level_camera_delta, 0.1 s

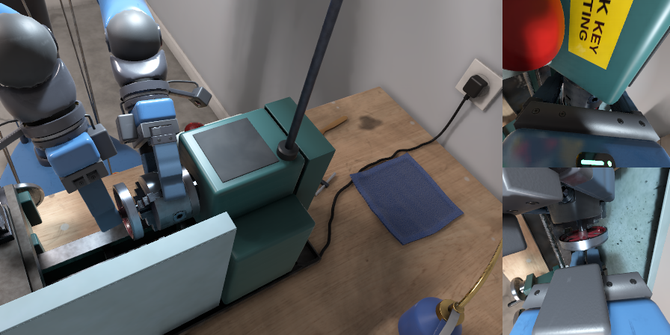R -122 482 283, 37 87 -33, 45 -48 -75, 10. L -51 483 329, 29 56 -77, 29 -82 -49, 81. Camera 682, 11 78 62, 99 -14 0

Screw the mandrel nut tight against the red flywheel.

R499499500496500498512 L500500500500500500490
